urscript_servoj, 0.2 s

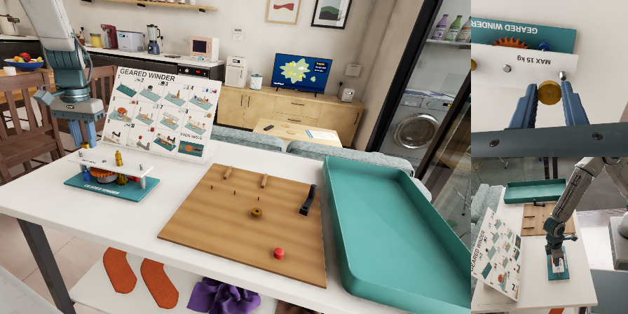R joints -15 32 24 108 -18 44 -154, 464 268 111, 0 0 -100, -39 92 0, 27. Torso joints 525. Camera 100 -329 406, 82 33 -46, 42 -90 10
servoj([-0.2594, 0.5516, 0.4194, 1.8859, -0.3181, 0.7659, -2.6831])
rq_move(193)
set_torso([0.525])

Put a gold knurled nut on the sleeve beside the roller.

servoj([-0.2627, 0.5638, 0.4567, 1.8966, -0.3489, 0.7593, -2.7632])
rq_move(218)
